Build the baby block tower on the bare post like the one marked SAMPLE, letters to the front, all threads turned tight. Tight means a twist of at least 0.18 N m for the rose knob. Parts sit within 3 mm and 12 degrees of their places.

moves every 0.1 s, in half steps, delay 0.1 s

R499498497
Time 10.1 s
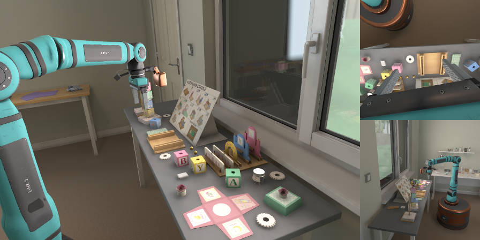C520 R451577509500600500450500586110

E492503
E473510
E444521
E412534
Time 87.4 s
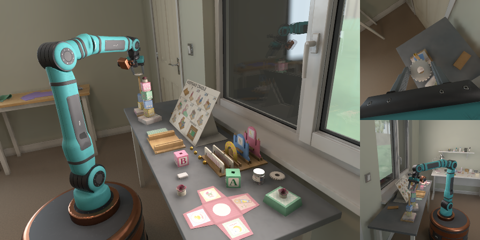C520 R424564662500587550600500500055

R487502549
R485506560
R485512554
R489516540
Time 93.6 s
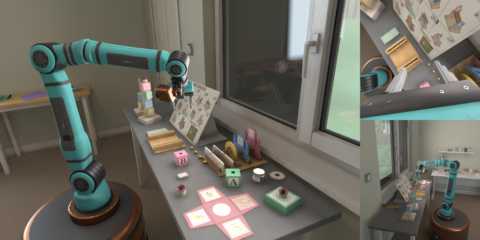C520 R499585512502591541600500496071

R572546354496504500500
R574544355
R574546356496504500500
R573546356
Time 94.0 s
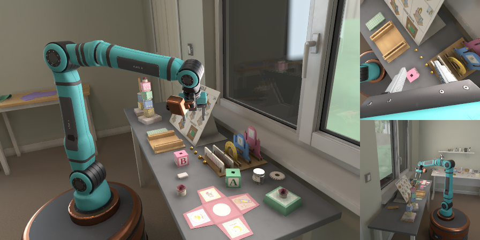C520 R511593489502592540600500494071

R573548357496504500500
R573550358
R573552360496504500500
R573556361
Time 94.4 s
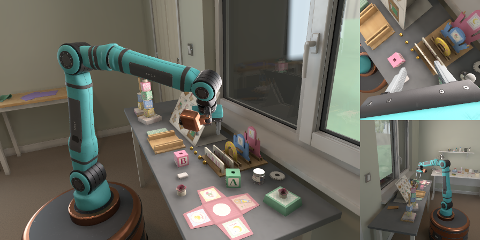C520 R523600465502592538600501492071

R573564367495504498500
R568574383
R557582410
R542578445497502499500
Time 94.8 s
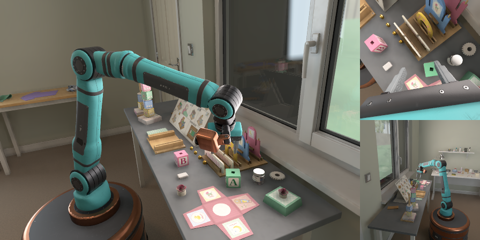C520 R535610444503593537600500491071

R525566480
R512544500
R501522506
hold
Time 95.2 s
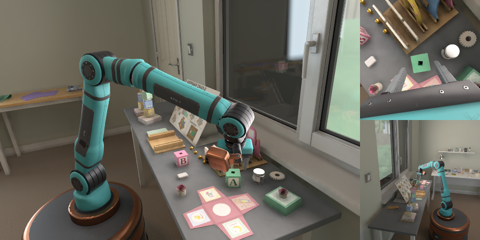C520 R541622437503593536599500490071

hold
hold
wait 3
R498496504
hold
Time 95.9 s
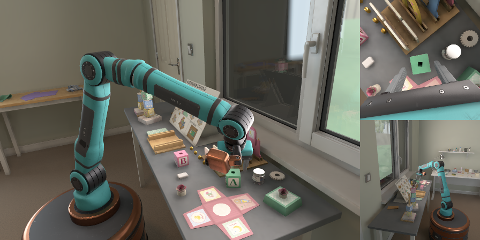C520 R541623438504593536599500490071

hold
hold
hold
R497508499500502500500
R498520497500506500500
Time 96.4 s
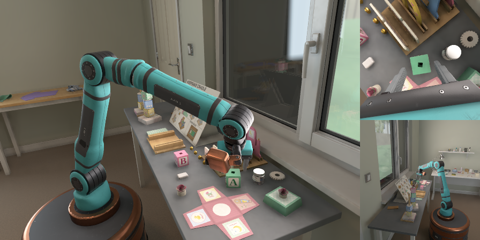C520 R541623438504593536599500490071

R498534497
R499540498
R498538501
R498528501
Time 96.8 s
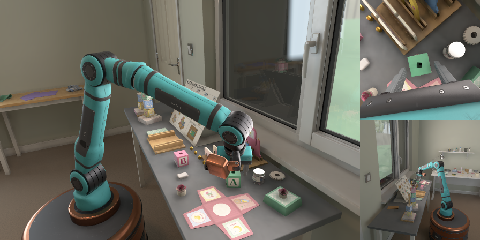C520 R541629438504593536599500487071

hold
R497506499
hold
hold
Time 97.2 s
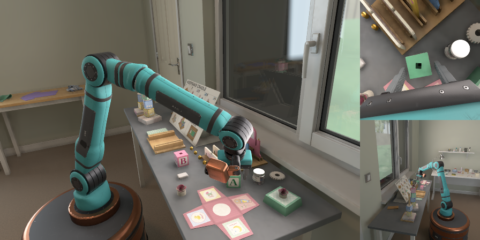C520 R541632438505593536599500487071

hold
hold
R498496501500500500469
hold
hold
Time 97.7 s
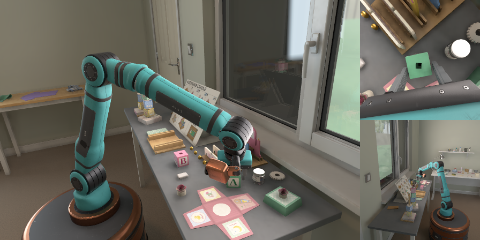C520 R541632438504593536599500487051

hold
R498484501
R497466499
R496440498499494498500
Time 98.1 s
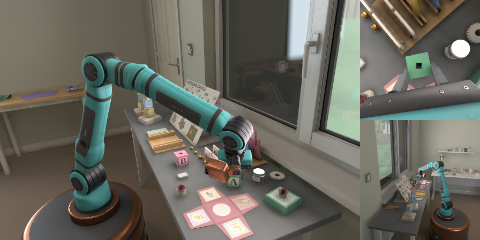C520 R541631438504593536599500487050

R495414492499484498500
R486398500497466499500
R473394521498446501500
R456402553498430501500
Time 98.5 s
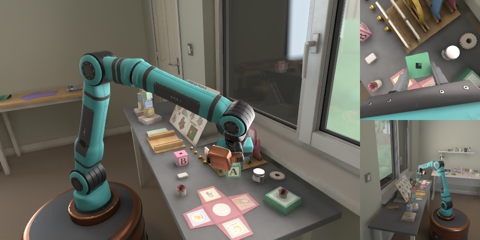C520 R540618437501594535600500499050

R446414583500422500500
R438430602500416500500
R435440615502414500500
R434448619502414500500
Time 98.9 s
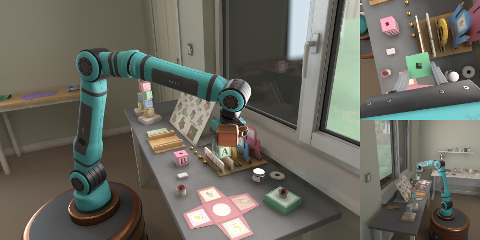C520 R532605450486594531591500542050

R431452624502414500500
R431452625500414500500
R430454626499414502500
R432452626500414500500
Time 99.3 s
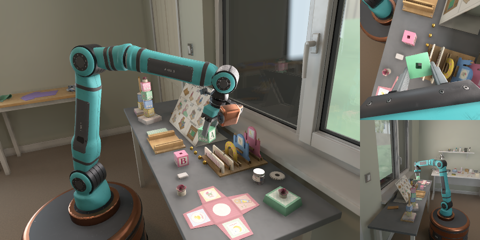C520 R521597471472594520559500580050

R431454626502414501500
R432454627502416501500
R431456626501416501500
R431456627501416502500
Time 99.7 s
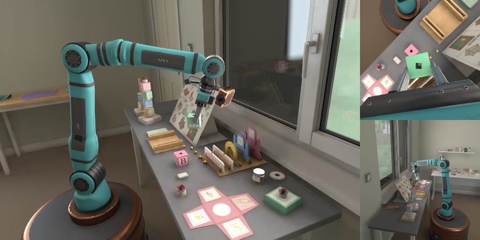C520 R510590491465594505514500599050

R431456627501414502500
R433454627502414499500
R433454628502414499500
R433454628502416500500
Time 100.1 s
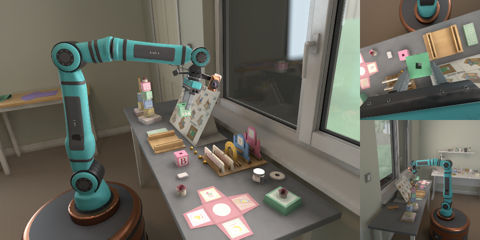C520 R499583512467594487465501594050

R432454626500416500500
R432456628502416500500
R433456629502414500500
R433456627502414501500
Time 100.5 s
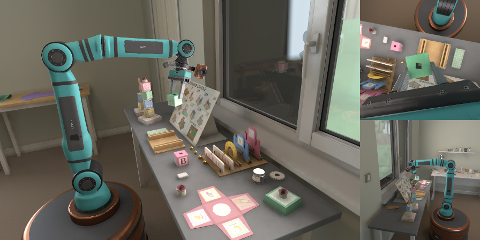C520 R489576533477594473425501566050

R434456628502414501500
R434456627502416501500
R435456629502416501500
R435456628501416501500
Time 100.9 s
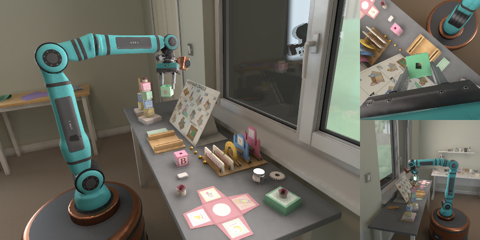C520 R478569554492593465403500522050

R435456629501414502500
R435456628503414501500
R434456629502414499500
R434456630502416500500
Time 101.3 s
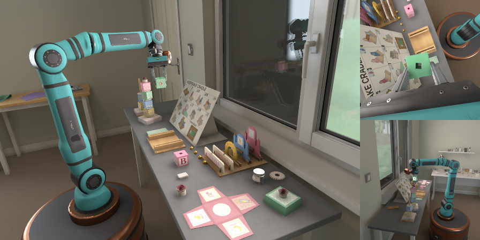C520 R467562575509593465404500473050

R435456631502416500500
R435456632502414502500
R435458631502414502500
R434460630502414500500
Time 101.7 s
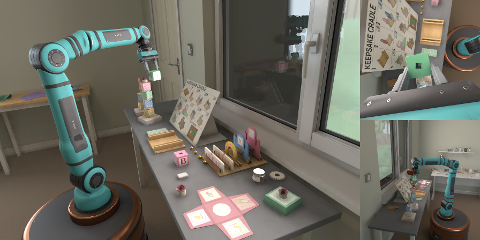C520 R457555597525593474428500431050

R434462629502414501500
R434466630502414501500
R434474630502414501500
R434484628501414501500
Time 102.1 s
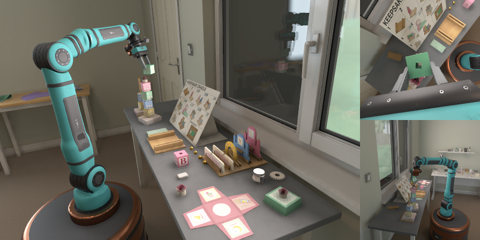C520 R446549618534593488469499405050

R434498628502414499500
R434514623502416499500
R437528616503418501500
R444538602503426501500
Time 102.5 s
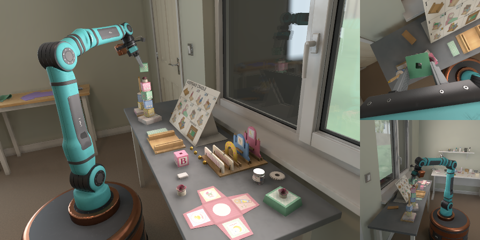C520 R435550639536593505517499402050

R453540588502436501500
R463534568502450502500
R472524547502464502500
R483514529502478500500
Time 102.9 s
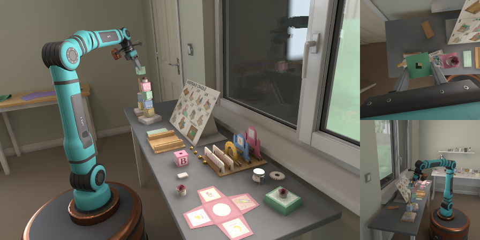C520 R427556653531593518551500414050

hold
hold
R498498500500498500500
hold
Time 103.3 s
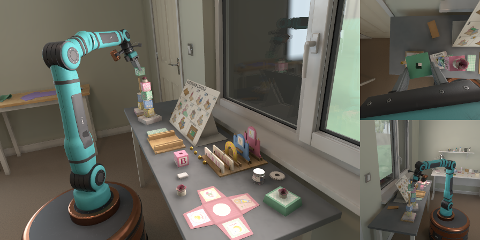C520 R426558656530593520557500418050

hold
R494498511
R488498527
R479500547
R473500561
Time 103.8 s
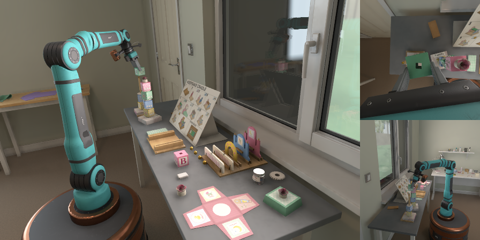C520 R425558657530593520557500418050

R473502563
R476506557
R480512544
R486516530
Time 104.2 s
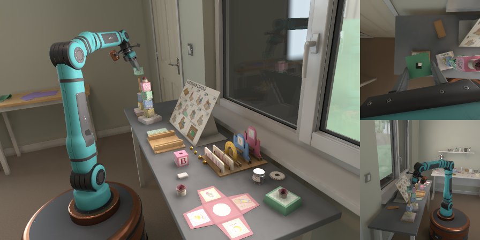C520 R421559668530593520557499418050

R492522517
R495528507
R498530500
R498530498
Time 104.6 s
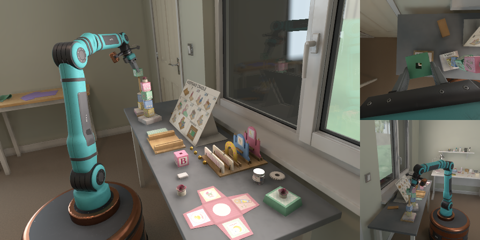C520 R419562672530593520557500418050

R499532496
R498538498
R498550498
R498566500
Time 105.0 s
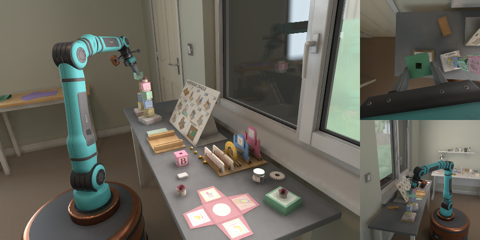C520 R419568672530593520557499418050

R498582500
R498590500
R498588498
R498578498
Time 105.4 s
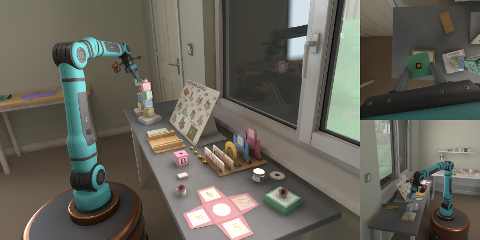C520 R419580672530593520557499418050

R498558498
R498540498
R498522500
hold
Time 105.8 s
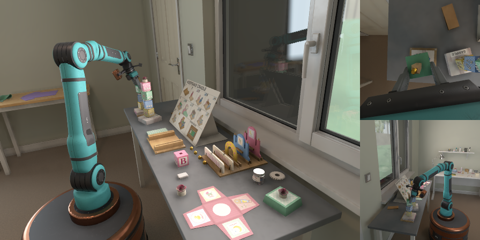C520 R419592672530593520557500418050

hold
hold
R500500500500498500522
hold
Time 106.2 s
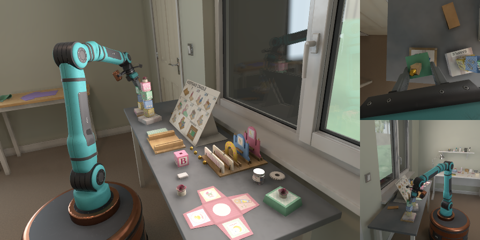C520 R419593672530593520557500418050

hold
hold
R497492495
R491478493
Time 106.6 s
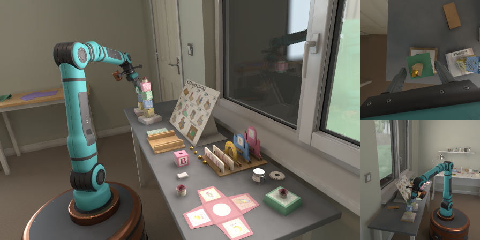C520 R419593672530593520557500418072

R484458485500502500500
R477434468500510500500
R473416449500520500500
R480406425500538500500
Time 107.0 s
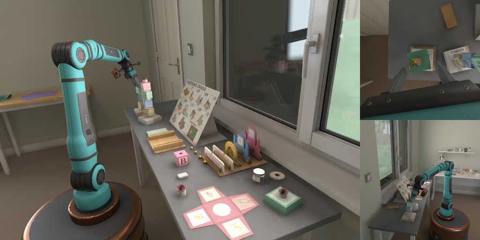C520 R417587669530593520555500417072

R494402405500556500500
R518408393500570500500
R539418391500580500503
R559430394500586500500
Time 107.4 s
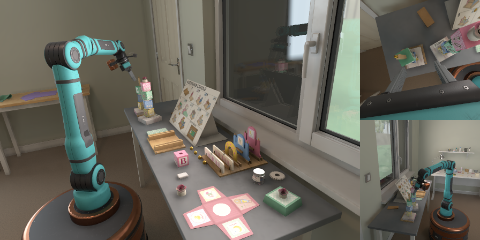C520 R416572655534593510527500404072

R569438397500588500500
R579446397500588500500
R586454398500588500500
R592466394500588500500
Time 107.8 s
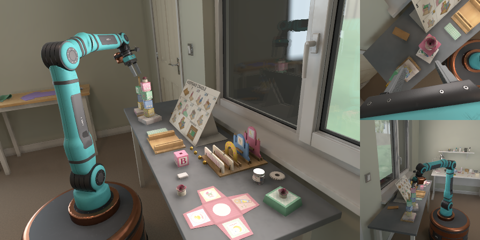C520 R428562638534594493478501402075

R594478393497588500500
R595492389498588499500
R594504385498588499500
R592514380498588499500
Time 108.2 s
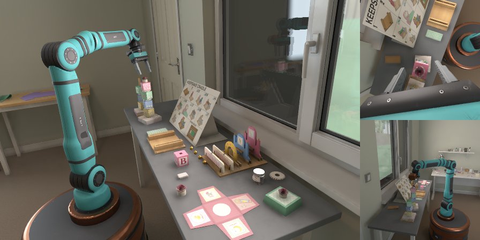C520 R443559621526594477434500425075

R590520376498588499500
R589526375498588500500
R588530375500588500500
R588530374500588498500
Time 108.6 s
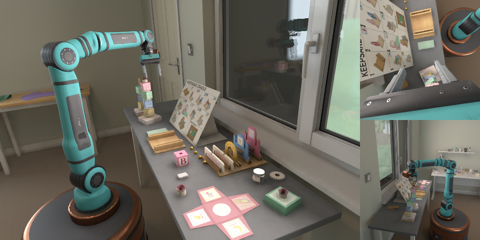C520 R458562601511594467406499466075

R587530375500588498500
R588530373497588499500
R588532374498588501500
R588532374499588498500
